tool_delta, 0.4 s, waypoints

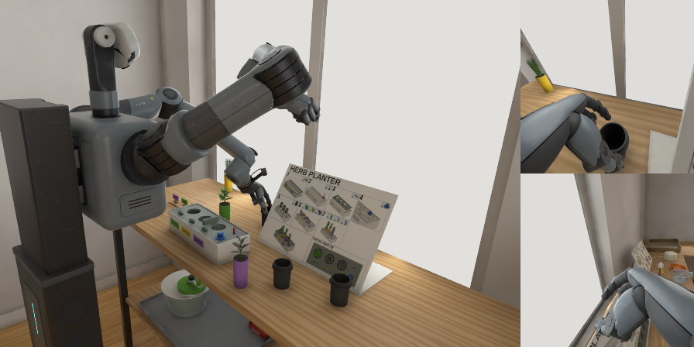R 149 165 1119, 40 71 57, 82 0 -57, 18, tips 17 22 124, 26 70 125, 6 44 75, -13 40 66. L 37 541 1306, 45 89 -9, -9 -5 -99, 41, tips 17 -8 124, 27 -86 125, 6 -44 75, -13 -40 67. Camera 616, 1 29 96, 100 -3 0

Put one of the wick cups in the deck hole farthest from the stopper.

R500500500500500500499t500500500i500500500m500500500r500500500 L500501502500500500494t500497500i500507500m500500500r500500500
